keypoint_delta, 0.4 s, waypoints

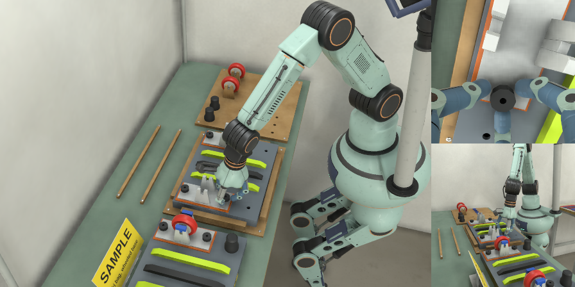R 40 1022 874, -13 99 4, 49 2 87, 29, tips 0 -23 146, 19 11 146, -19 11 146. Base. Camera 1074, 1 68 73, 100 -1 0

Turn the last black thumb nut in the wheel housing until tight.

R499499501534505488466496507t500499500i501501500m499501500 B500500500
